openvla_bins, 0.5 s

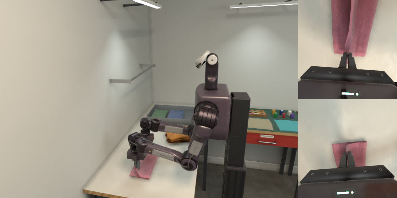R -15 372 1607, 7 95 29, 96 1 -27, 3. L -73 443 1396, 7 95 29, 96 1 -27, 4. Base. Camera 1713, -4 -95 -31

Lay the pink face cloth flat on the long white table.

110 149 140 122 134 109 0 109 148 140 123 135 108 0 128 128 128
